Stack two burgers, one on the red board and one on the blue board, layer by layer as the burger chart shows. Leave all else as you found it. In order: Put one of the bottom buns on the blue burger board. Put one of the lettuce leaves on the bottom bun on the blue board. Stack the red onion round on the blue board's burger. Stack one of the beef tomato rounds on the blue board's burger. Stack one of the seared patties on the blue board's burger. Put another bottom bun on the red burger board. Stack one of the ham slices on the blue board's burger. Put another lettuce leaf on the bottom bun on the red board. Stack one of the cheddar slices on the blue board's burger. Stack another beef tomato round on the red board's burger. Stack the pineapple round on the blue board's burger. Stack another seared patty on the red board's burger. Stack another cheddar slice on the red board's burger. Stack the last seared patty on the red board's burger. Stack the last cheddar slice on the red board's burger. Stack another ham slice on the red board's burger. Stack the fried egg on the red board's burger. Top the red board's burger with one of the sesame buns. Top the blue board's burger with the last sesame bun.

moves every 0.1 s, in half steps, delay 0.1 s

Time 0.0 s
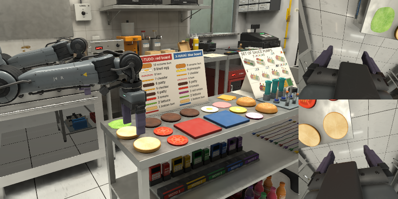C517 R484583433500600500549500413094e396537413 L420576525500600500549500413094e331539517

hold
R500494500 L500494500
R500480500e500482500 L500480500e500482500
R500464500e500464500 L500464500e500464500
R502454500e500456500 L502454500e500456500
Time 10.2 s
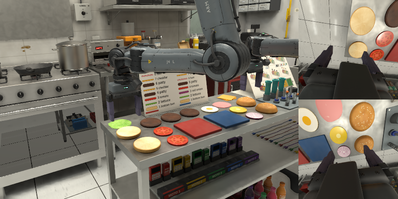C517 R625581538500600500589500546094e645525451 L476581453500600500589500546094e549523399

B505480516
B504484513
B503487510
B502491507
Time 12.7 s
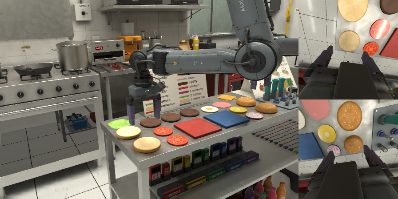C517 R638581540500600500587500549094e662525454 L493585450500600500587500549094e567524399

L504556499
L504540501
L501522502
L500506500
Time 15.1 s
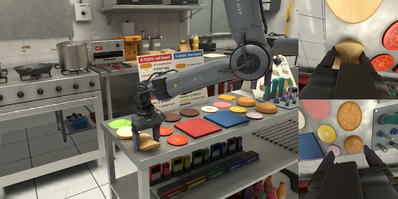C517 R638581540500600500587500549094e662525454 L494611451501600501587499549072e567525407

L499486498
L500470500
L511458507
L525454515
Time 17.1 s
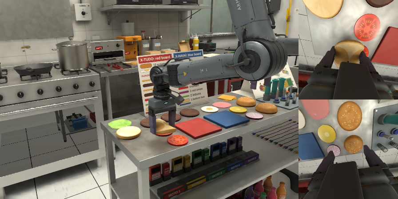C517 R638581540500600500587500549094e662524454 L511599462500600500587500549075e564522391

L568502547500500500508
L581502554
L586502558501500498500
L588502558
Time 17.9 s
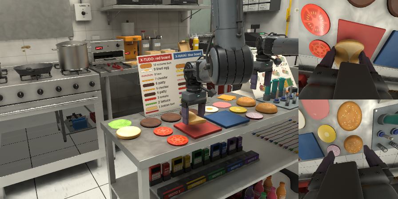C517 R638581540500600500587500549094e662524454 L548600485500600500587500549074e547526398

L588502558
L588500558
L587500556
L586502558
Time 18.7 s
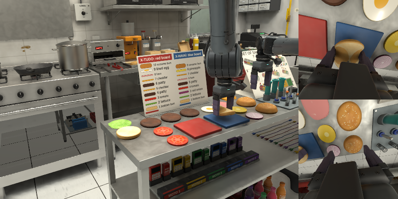C517 R638581540500600500587500549094e662524454 L584602509500600500587500549074e555527427

L518522511501500498520
L505518503
hold
L498498499
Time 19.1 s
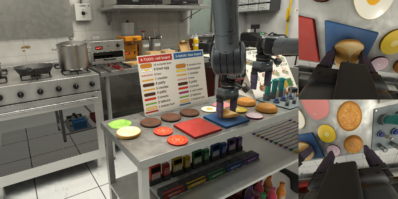C517 R638581540500600500587500549094e662525454 L587606510501600500587500549074e558527429

hold
L501498498
L500496500
L500496500
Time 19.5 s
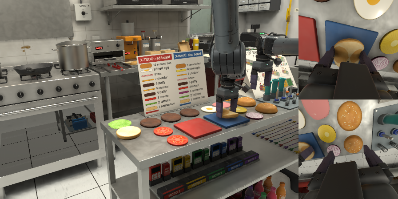C517 R638581540500600500587500549094e662525454 L587605510501600500587499549086e558527429

L500496500
L500496500
hold
L500496500
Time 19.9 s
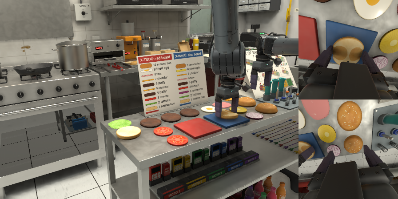C517 R638581540500600500587500549094e662525454 L587604510501600500587499549094e558527429

L500496500
L500496500
L500496500
L500496500
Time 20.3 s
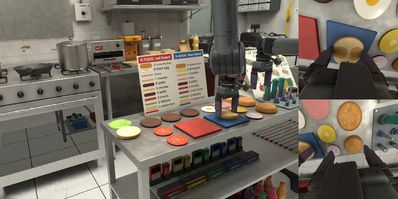C517 R638581540500600500587500549094e662525454 L587603510501600500587499549094e557527429

L500496500
L500494500
L500494500
L499494502
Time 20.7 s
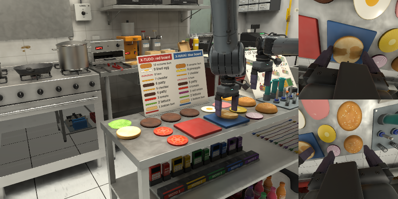C517 R638581540500600500587500549094e662525454 L587602510501600500587499549094e557527428

L501492502
L502490501
L501490498
L498492499
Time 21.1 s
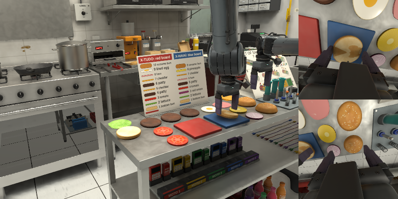C517 R638581540500600500587500549094e662525454 L587600510501600500587499549094e556527428

hold
L500500500
hold
hold
L492492500
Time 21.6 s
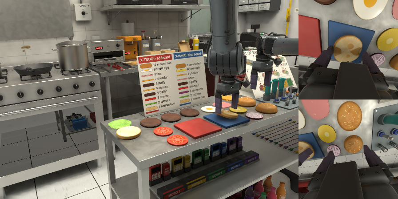C517 R638581540500600500587500549094e662525454 L587600510501600500587499549094e556527428

L479482501499500502460
L454482501499498502460
L427490502500498500460
L407498499500498500460
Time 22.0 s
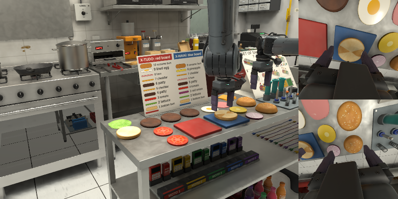C517 R638581540500600500587500549094e662525454 L579596510500600500587500550081e553528427

L399502499500498500460
L397502500
L398502502499498502500
L399502501
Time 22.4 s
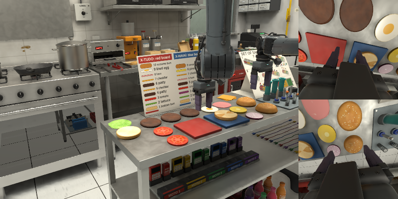C517 R638581540500600500587500549094e662525454 L557597510500600500586500551053e548528423

L399500501502498501500
L399502501502496501500
L398502502
L398502502499498502500
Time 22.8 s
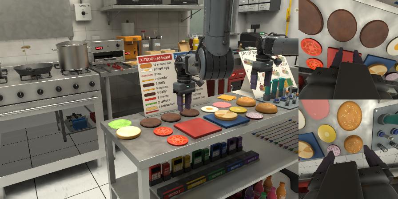C517 R638581540500600500587500549094e662525454 L534597511500600500585500553034e546529422

L399504501
L399506499500498500500
L399508501
L398508502500498500500
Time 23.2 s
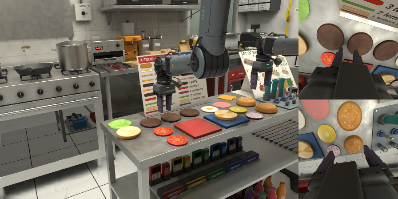C517 R638581540500600500587500549094e662525454 L509599511500600500584500554034e542528428

L398506502499496502500
L399506501
L397508500500498500500
L399506501
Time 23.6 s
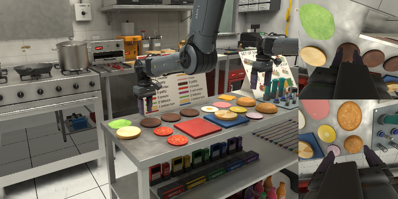C517 R638581540500600500587500549094e662525454 L486600511500600500583500556034e534526437

L401506501499498502500
L418506499499498502500
L438504500502498501500
L465502499
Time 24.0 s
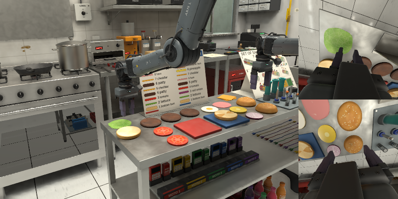C517 R638581540500600500587500549094e662525454 L468602512500600500582500557034e523521444

L488500499
L498500499
hold
hold
hold
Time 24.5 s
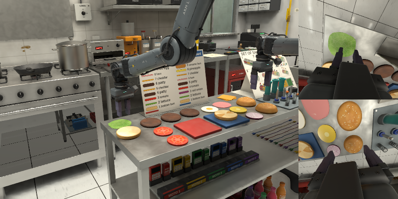C517 R638581540500600500587500549094e662525454 L466602512500600501582500557034e522521445

L500518500498496499500
L500536500498492499500
L498536499500492500500
L499530498500494500500
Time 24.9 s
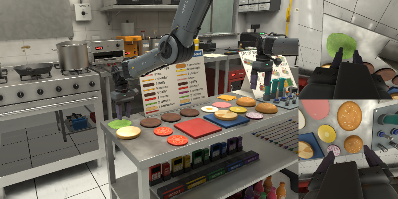C517 R638581540500600500587500549094e662525454 L466607512500600500580500561034e521519447

L500524500
L500518500
L500508500
hold
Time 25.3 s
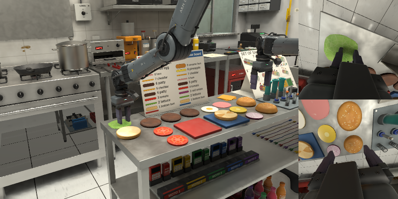C517 R638581540500600500587500549094e662525454 L466611512500600500579500562034e519518449

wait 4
L501502498500500500490
L501502498500500500490
L500502500500500500490
hold
hold
L502502499500500500490
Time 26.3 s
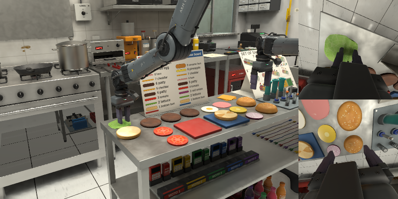C517 R638581540500600500587500549094e662525454 L466611512500600500579500562024e519518449

L502502499500500500490
L502502499500500500493
hold
hold
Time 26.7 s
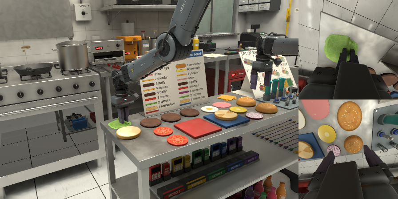C517 R638581540500600500587500549094e662525454 L466611512500600500579500562014e519518449

hold
L501502498500500500497
hold
hold
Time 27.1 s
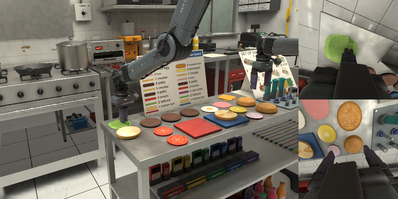C517 R638581540500600500587500549094e662525454 L466611512500600500579500562003e520519449

L502502499
L502492499
L502476501498500499508
L500458500
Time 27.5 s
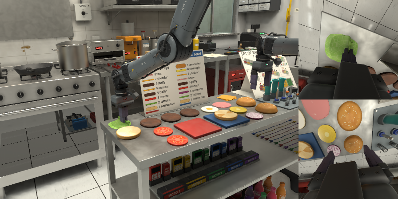C517 R638582540500600500587500549094e662525454 L466609512500600500579500562003e520519448

L502442501
L510434501
L523432500
L546440499
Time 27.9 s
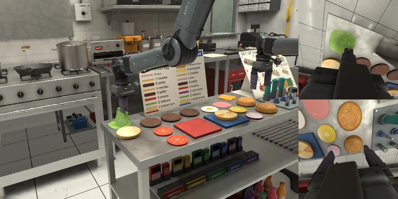C517 R638581540500600500587500549094e662525454 L467596512500600500579501562004e523521444

L564452500
L562466500
L546478499
L523488500
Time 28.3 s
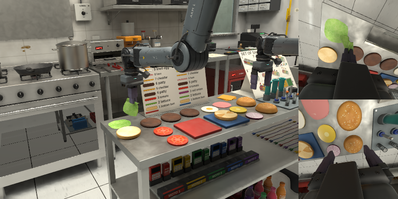C517 R638581540500600500587500549094e662525454 L480586511500600499579501562004e531525437

hold
hold
hold
hold
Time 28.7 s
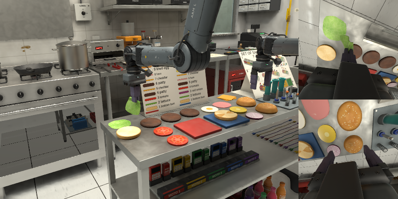C517 R638581540500600500587500549094e662525454 L481585511500600499579500562004e531525436

hold
hold
hold
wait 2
L521500497
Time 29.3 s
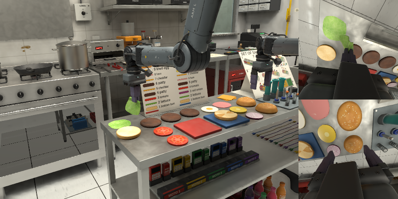C517 R638581540500600500587500549094e662525454 L481585511500600499579500562004e531525436

L545500495
L572500492502500501500
L589500490
L600500489
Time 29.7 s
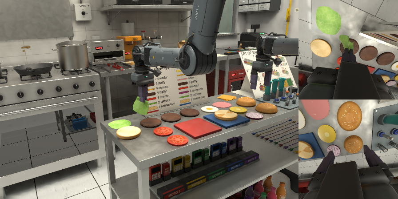C517 R638581540500600500587500549094e662525454 L493585510499600500579500562004e535527432

L602500489e537506460
L601500491e535504462
L609500487e529502460
L609502487e520502462
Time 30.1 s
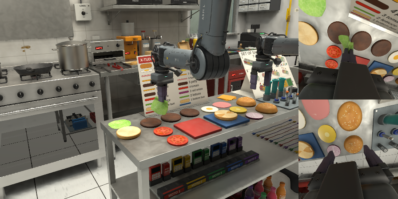C517 R638581540500600500587500549094e662525454 L519585507499600500579501562004e543529420

L602500489501500498500e510500470
L600498491
L602500489
L602502489
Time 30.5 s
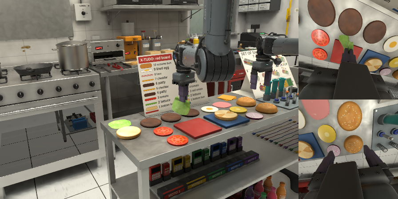C517 R638581540500600500587500549094e662524454 L538585505500600500579500562004e544528415

L602500489
L602498489
L600500491
L590502496
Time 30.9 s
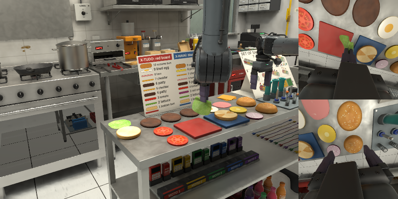C517 R638581540500600500587500549094e662524454 L564585502499600500579500562004e542528414

L580506502
L570514516
L561522526
L554526532
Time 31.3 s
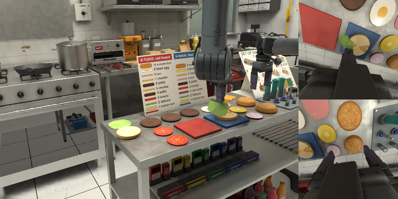C517 R638581540500600500587500549094e662524454 L580588505500600500579500562004e545528421

L547528535
L542528536
L543528534
L539526531
